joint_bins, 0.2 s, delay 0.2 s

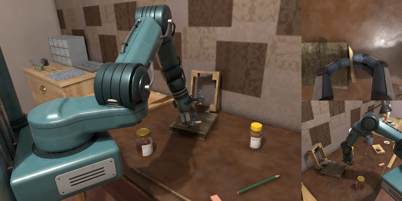R joints 15 -60 54 97 -41 34 -137, 512 156 77, 28 -23 -93, -79 -60 -9, 3, tips 0 -9 108, 10 8 109, -10 8 108. Torso joints 647. Camera 77 -469 515, 35 85 -40, 91 -41 -8

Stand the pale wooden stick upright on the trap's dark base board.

113 124 143 116 100 167 147 0 128 128 128 128 128 128 128 128 128 128
